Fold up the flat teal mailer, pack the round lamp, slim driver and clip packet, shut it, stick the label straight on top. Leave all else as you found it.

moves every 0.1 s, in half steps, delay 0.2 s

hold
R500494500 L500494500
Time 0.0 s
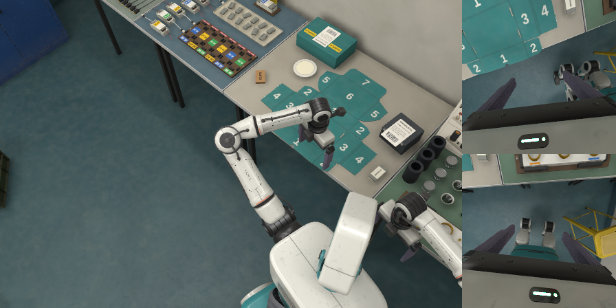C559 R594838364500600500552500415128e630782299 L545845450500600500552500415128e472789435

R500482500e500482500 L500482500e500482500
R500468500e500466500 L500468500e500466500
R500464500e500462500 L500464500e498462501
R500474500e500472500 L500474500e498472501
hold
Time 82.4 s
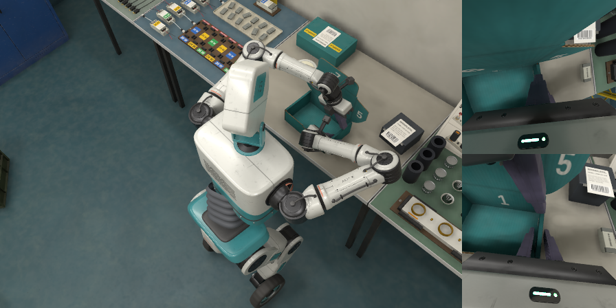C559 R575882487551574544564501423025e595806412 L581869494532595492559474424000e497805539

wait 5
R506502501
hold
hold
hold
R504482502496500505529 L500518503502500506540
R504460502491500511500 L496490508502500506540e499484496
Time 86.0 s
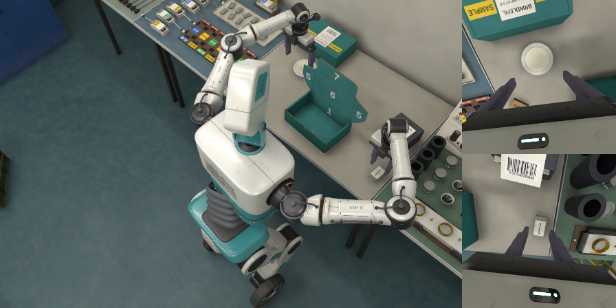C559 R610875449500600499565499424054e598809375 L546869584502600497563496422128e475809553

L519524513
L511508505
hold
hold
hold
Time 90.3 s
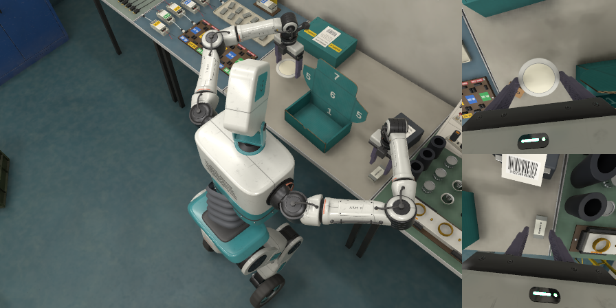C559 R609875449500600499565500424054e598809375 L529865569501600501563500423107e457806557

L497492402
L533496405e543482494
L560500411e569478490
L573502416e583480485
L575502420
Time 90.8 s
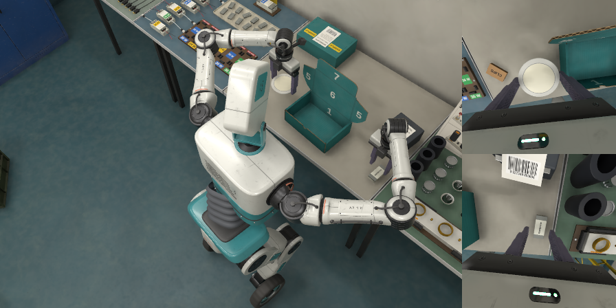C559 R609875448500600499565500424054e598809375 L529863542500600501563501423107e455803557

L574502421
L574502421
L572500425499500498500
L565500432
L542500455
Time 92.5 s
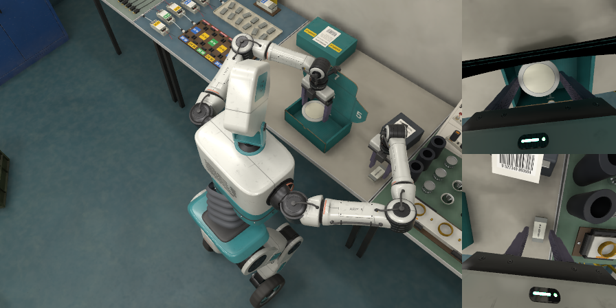C559 R610883448499600500564500423054e599812374 L555873515500600500563500423107e486803546

R500508500 L501542502
L500518500
L499506498
hold
hold
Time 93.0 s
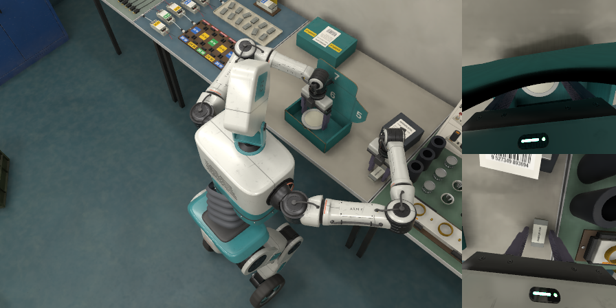C559 R610888448500600500564500423054e599814374 L555887516500600500563500423107e488810547

R500500500500500500475 L500500500498500501511
hold
hold
hold
hold
hold
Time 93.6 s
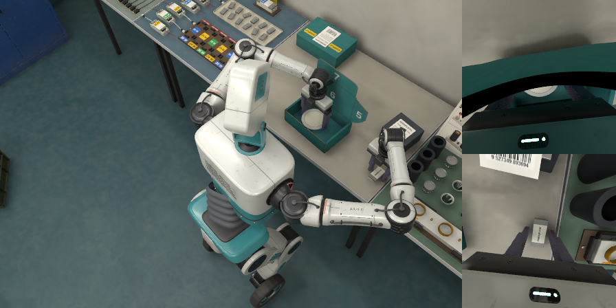C559 R610888448500600500564500423044e599814374 L555887516500600500563500423118e488811547

hold
R500500500500500500496
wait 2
R500472503 L500468500
R495440506 L500434500
R484414516e496462512 L500406500
R474406526e497456527 L493402505501498502500
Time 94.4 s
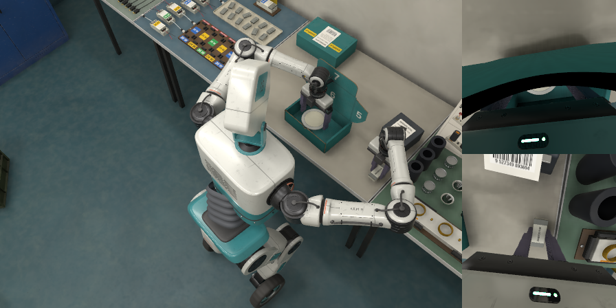C559 R610881449500600500564500423033e599812374 L555880516500600500563500423118e487808547

R456416546e498458546 L470422526501490502500
R442440563e498464560 L441452552500480500500
R430468577 L423478567500474500500
R426488582 L416492572500472500500e405500536
R423500582 L416498572500472500500e403504530
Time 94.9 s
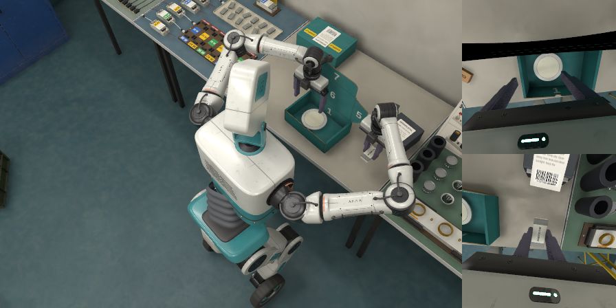C559 R597863462500600500564500423033e598802388 L544862525500600500573500432118e474800552

R423502582 L414498573498474501500e403508522
R424502583 L414500573500474503500
R424502583 L414500573501472502500
R424500583 L414500573501474502500
R427500577e462490581 L417500576501474502500
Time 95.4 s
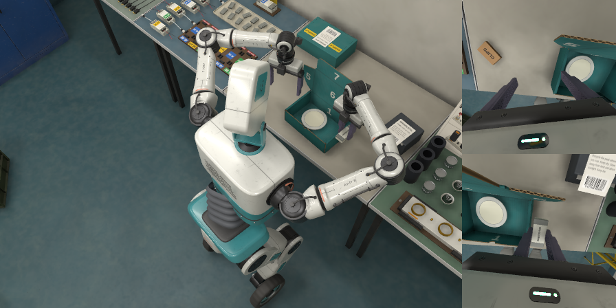C559 R576863485500600500563500423033e593799412 L521862545500600500588500453118e447803557

R455500547 L427502584500472500500
R487500516 L438508588500470500500
L462522591501468502500
L483538590501468502500e498508501
L488556577501472502500
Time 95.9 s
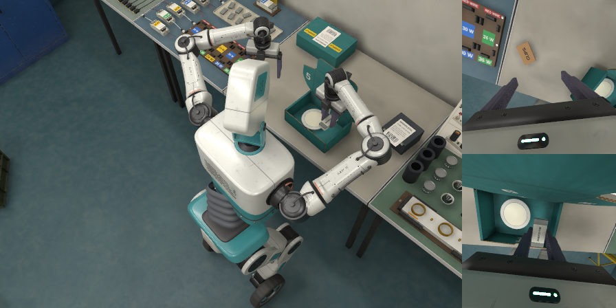C559 R566863496500600500564500423033e588798424 L504864568501600500598499478118e430809557

L485564558501476502500
L486548532501484502500
L495522513
L500506503
L501502502502500499500
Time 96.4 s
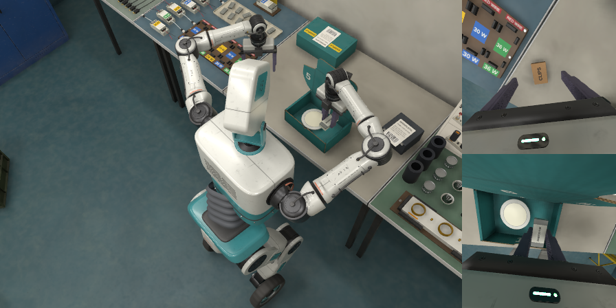C559 R566863496500600500564500423033e588798423 L500876581499600499600501496118e430812557

hold
hold
R500534500 L502526496500500500460
R500570503500498500500 L504552495500500500460
R501592502 L503556498500500500460
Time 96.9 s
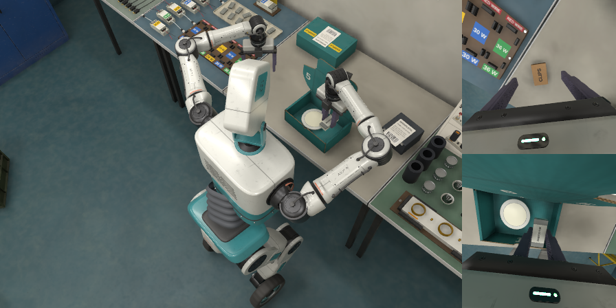C559 R566866496500600500564500423033e588799424 L501878581500600500600500496118e430813557

R500590500 L502540499
R499570498 L499520498500500500460
R499544498 L500506500500500500474
R500520500
L500500500
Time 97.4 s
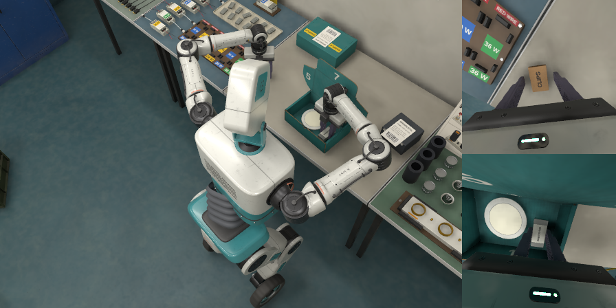C559 R566885496500600500564500423033e590808425 L501888581500600500600500497078e430816558

hold
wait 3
R500500500500500500510 L500500500500500500477
hold
hold
hold
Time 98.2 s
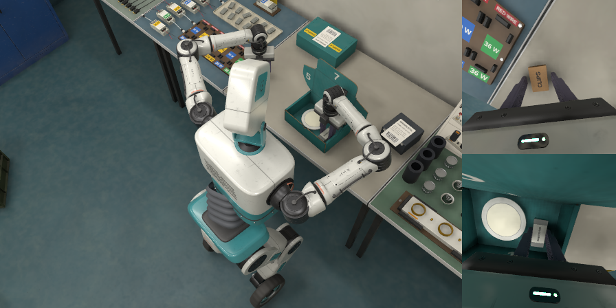C559 R566887496500600500564500423033e590809425 L501888581500600500600500496064e430816558

hold
hold
hold
hold
R500470500 L502474496500502500500
R500438500 L506448491500506500500
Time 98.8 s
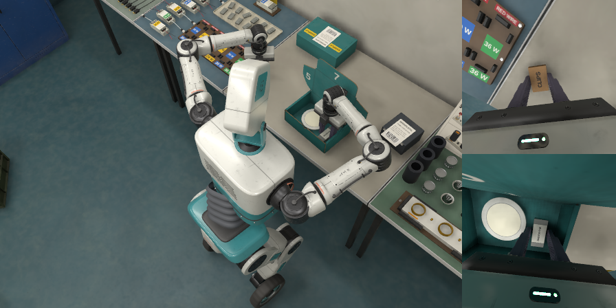C559 R566887496500600500564500423043e590809425 L501888581500600500600500496044e430816558

R500412500e491452494 L515424477500516500500
R503404498500502500500 L524416461500524500500
R514414485505508507500 L534424444500528500500e522466499
R528436468509514513500 L541442427500530500500
R542460453513520518500 L550460415500530500500
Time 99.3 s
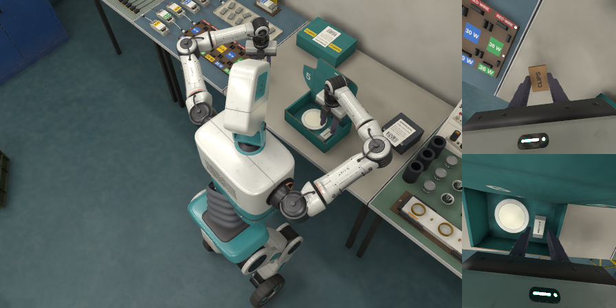C559 R567867495499600501563501423043e590799421 L505871574500600500599500483044e433810557

R548476446515526521500 L556476413498530501500
R549482445515528521500 L561488417498528501500
R551482447515526521500 L567494418499526498500e569478497
R551482454516526523500 L571498420499524498500e574478494
R552482463516526523500 L572500422500524500500e579482490
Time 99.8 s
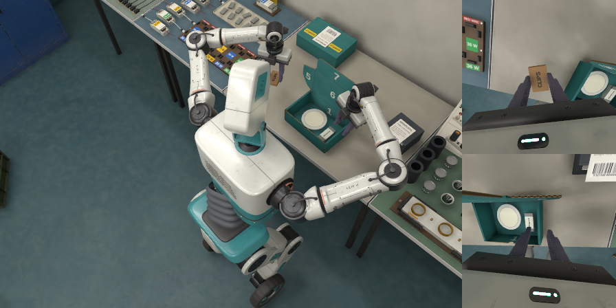C559 R579858482484597516543522412043e598803394 L520863552500600500590501457044e447804558

R549484475512526524500 L573502423500526500500e583486485
R542486490507524524500 L574502425499526498500e587490480
R532488500504522527500 L574500425497526500500e586494476
R524492503501522529500 L574502425499526498500e586492469
R522494504499522530500 L573504423499526498500
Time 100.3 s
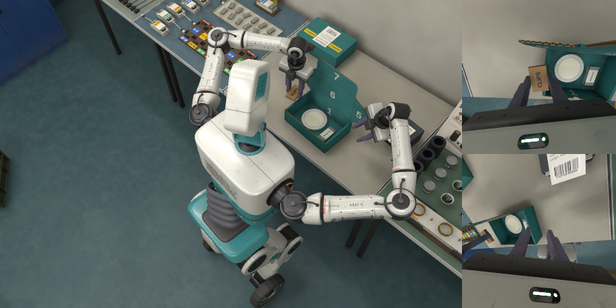C559 R590853475470590532517538409043e599808381 L537863533500600501579501438044e466800554

R521494509499522530500 L568502430499524498500
R521494512500522532500 L543500457500514500500
R522494514500522532500
R522492517499522530500 L500500500
R520492518499522530500 L498500501499500498500
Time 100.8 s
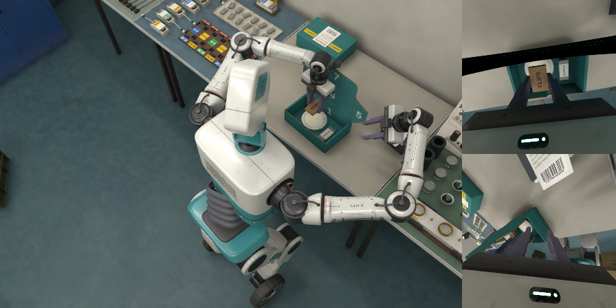C559 R597852477453579540487539409043e600813381 L555863515499600500564501423044e487799545

R520494518499522530500
R523494518499522530500
R522494521499522530500
R522492521500522532500
R522492521500524532500
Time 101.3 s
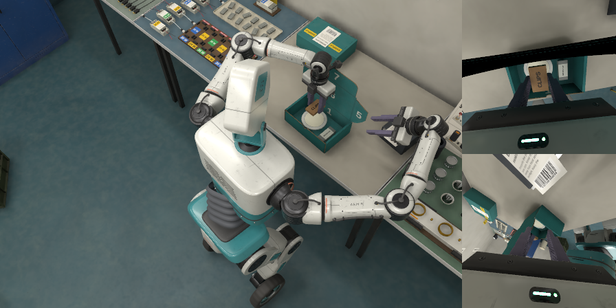C559 R603850481442564551458530414043e601817385 L555863515500600500564500423044e486800545

R522494521499524530500e500510507
R522494521499522530500
R522492521501522529500
R521494519501520529500
R519494516500518527500
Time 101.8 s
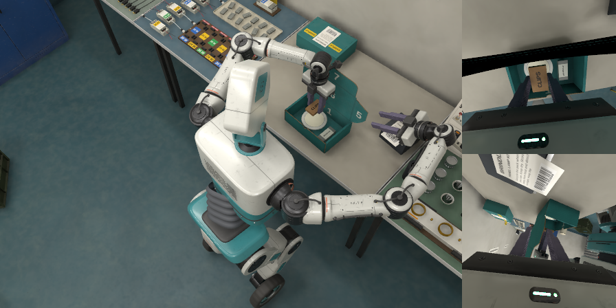C559 R609848487438546563434514426043e601821388 L555864515500600500564500423044e486800545

R514496512500514517500
R506498505500508507500
hold
hold
hold
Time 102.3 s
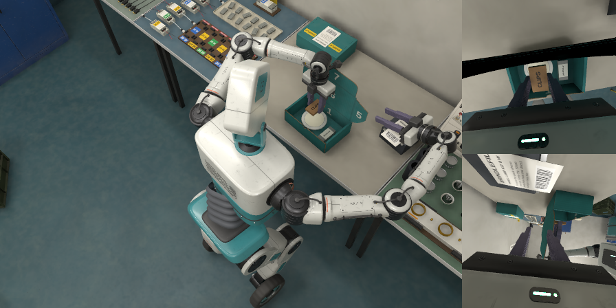C559 R613846490440534572423500436043e601825388 L555863515500600500564500423044e486800545

L500530500502502499500
L498562501
L500580503e504532509
L501578502e503528508
L500560500
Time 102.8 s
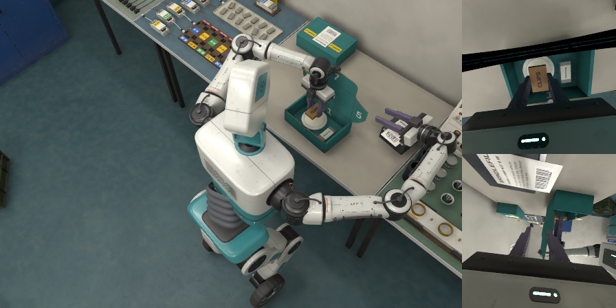C559 R613846491440534572423500436043e601825388 L555872515500600500563500423044e486803546

L500538500
L500516500
L500504500
hold
hold
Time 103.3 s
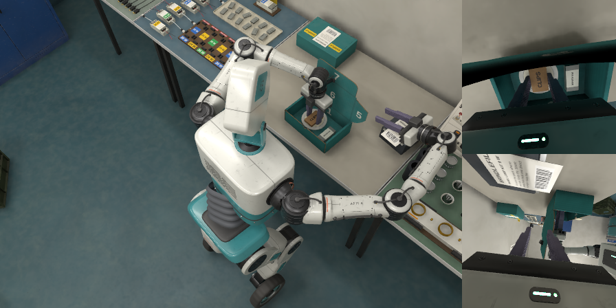C559 R613846490440534572423500436043e601824388 L555883515500600500563500423044e487808547

L500502500500500500514
hold
hold
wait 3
L500470500
L500438500
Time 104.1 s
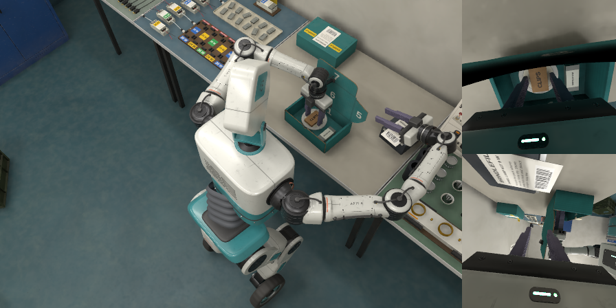C559 R613846491440534572423500436043e601824388 L555884515500600500563500423058e487808547

L497412502
L491404509497498500500
L471422528489490495500
L448450551483482493500
L434468566479476491500e388508546
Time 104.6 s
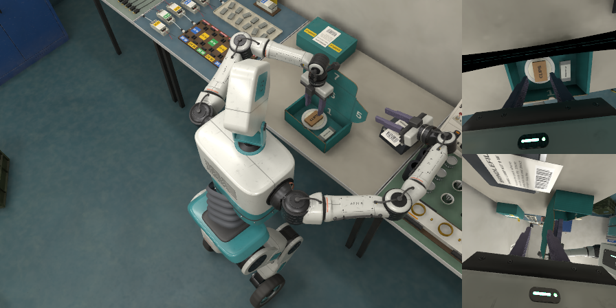C559 R613846490440534572423500436043e601824388 L552863518502600497566497425058e481801549

L431476569477476489500
L429478570477476489500
L431478571477476489500
L437478570477476489500
L444478567476474490500
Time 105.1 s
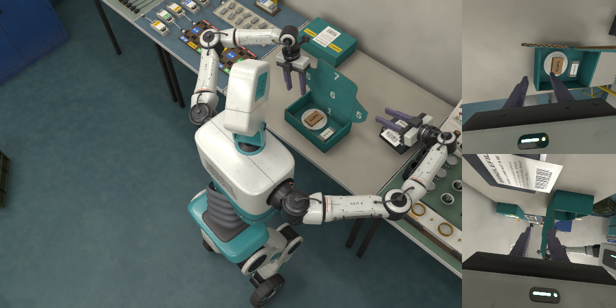C559 R613846491440534572423500436043e601825388 L534856536516596479579475444058e450806558

L466480556475474493500
L488484543475476496500
L503490525472478502500
L508494514470478506500e508502501
L509496509470478506500e511500502
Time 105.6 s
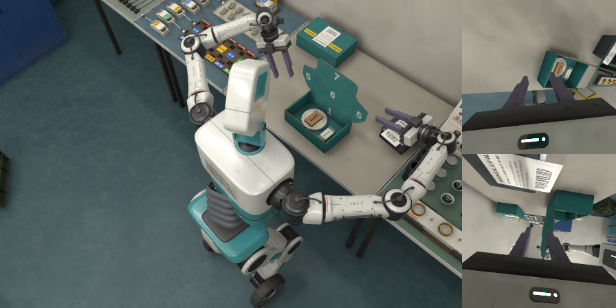C559 R613846491440534572423500436043e601825388 L526851550528588461587460472058e437811558

L509496509470478506500
L509498509470478506500
L511496509470478506500
L515496507470478506500
L516496506472478505500
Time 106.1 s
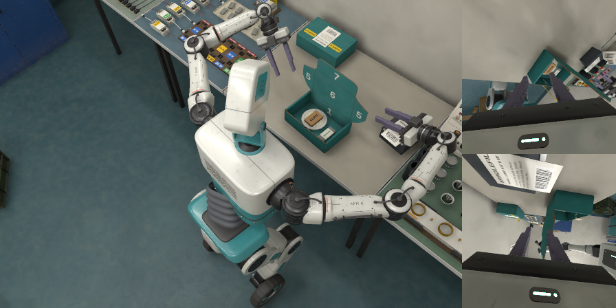C559 R613846491440534572423500436043e601825388 L529850552533576444592462502058e440813559

L516496506472478505500
L517494507469478505500
L519496506469478505500
L521496505470478506500
L521496505470478506500
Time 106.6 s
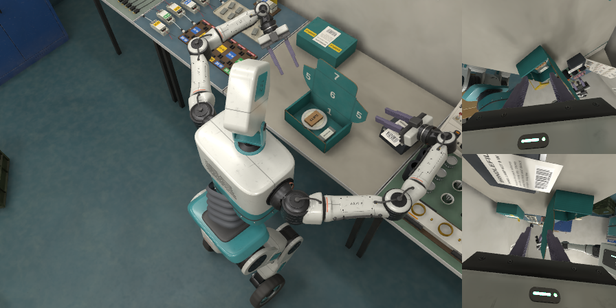C559 R613846491440534572423500436043e601824388 L533848554542560432591472531058e442817559

L522496507470478506500
L522496507469478505500
L522494504469478505500
L521494505472478505500
L518496504476482505500
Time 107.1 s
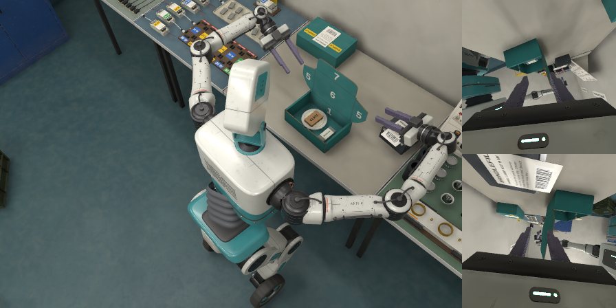C559 R613846490440534572423500436043e601824388 L539847555552544427584488553058e443820560

L512498504484488502500
L507498503491494501500
hold
hold
hold
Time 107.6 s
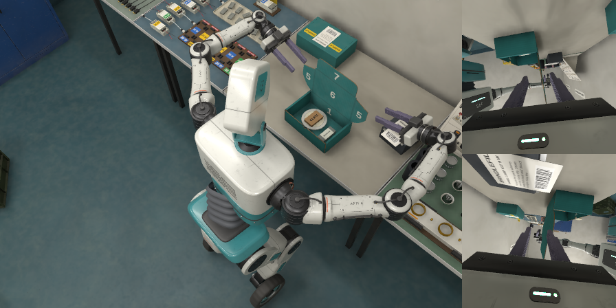C559 R613846491440534572423500436043e601825388 L542846556560534427577500563058e442823560

hold
hold
L497502500
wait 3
R497502507500500500517 L521502475500498500482e498494501
R495502513 L543502450e503494500
R494502516 L552502436e511496502
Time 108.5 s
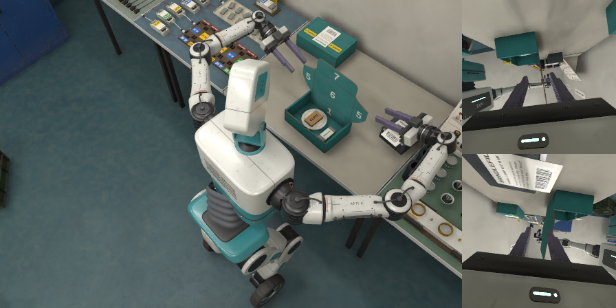C559 R613846491440534572423500436043e601825388 L542847556560534427577500563058e442823560

R496502515 L554500435
L556498433
L552500439
R500500500 L532500462
L511500487
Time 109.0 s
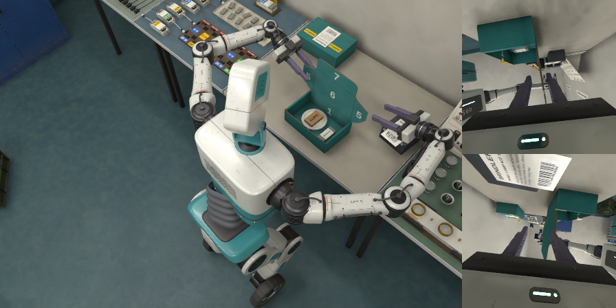C559 R612847494440534572423500436060e601825391 L557847538560534428577500564040e447822560

L500500500
hold
L500500500500500500460
hold
hold
hold
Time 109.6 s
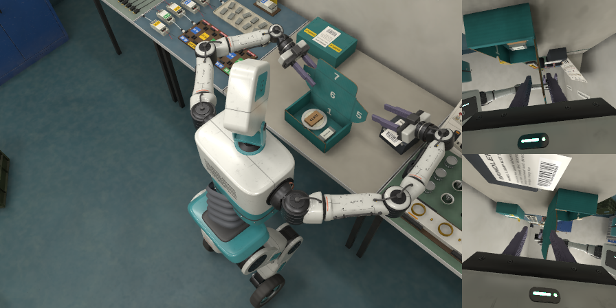C559 R612847494440534572423500436060e601825391 L559847535560534428577500564040e447823560

hold
hold
R497500502
R479500519
R462500532
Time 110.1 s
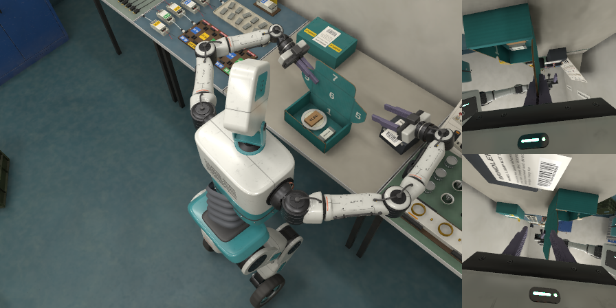C559 R612847494440534572423500436060e601825391 L559847535560534428577500564002e447823560

R453500514
R455502485
R455500475
R451500483
R449500497
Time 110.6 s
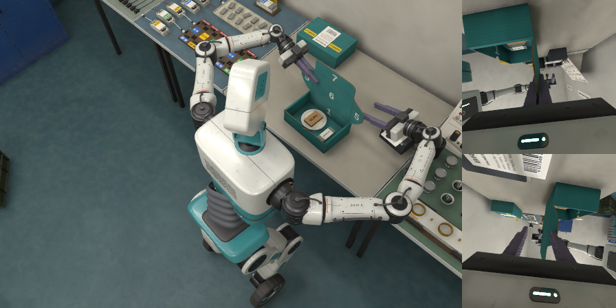C559 R600847495441534573423500437060e600825383 L559847535559534427578500563002e448823560

R449500507
R451500520
R456500534
R459500549
R465500557
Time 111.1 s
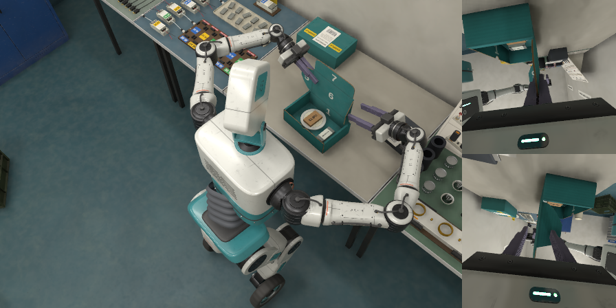C559 R587847498440534572423500436060e600826380 L559847535559534427577500563002e448823560

R477500541
hold
hold
hold
R501500502500500500460
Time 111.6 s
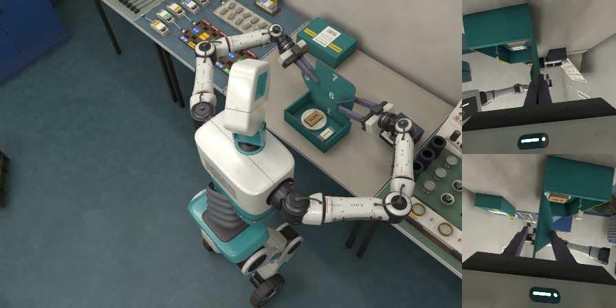C559 R582847506440534572423500436060e601826386 L559847535560534428577500564002e447823560

R501500502500500500460
R501500502500500500460
hold
R500500500
R500500500500502500460
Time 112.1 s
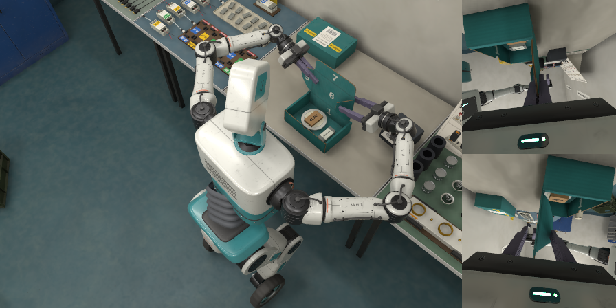C559 R582847506439534572424500436057e601826386 L559847535560534428577500564002e447823560

R503500500500502500476e500492497
hold
R503500500
hold
hold
